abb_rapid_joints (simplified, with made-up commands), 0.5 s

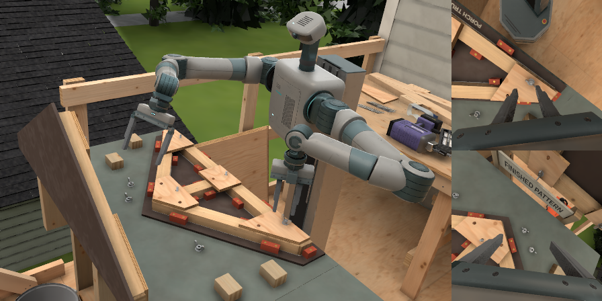R joints 92 12 -81 85 -107 82 28, 728 57 162, 39 17 -91, 67 -73 15, 128. L joints 93 89 -83 140 -85 96 -71, 356 435 112, 4 3 -100, -84 54 -2, 48. Torso joints 676. Base. Camera 1085 1395 977, -40 -77 -49, -91 41 9
T_ROB_R: MoveAbsJ [92.3,12.1,-81.5,84.5,-107.3,82.2,27.9], v10, fine, tool0;
T_ROB_R: g_MoveTo 127.7;
T_ROB_L: MoveAbsJ [93.4,88.9,-82.9,140.3,-85.0,96.4,-71.4], v10, fine, tool0;
T_ROB_L: g_MoveTo 47.6;
Set_torso [675.7];
Set_base [0.0,0.0,0.0];

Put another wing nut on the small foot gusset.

T_ROB_L: MoveAbsJ [92.8,75.9,-83.2,130.7,-100.0,93.0,-85.6], v300, fine, tool0;
T_ROB_L: g_MoveTo 57.6;
Set_base [0.0,-0.1,0.0];
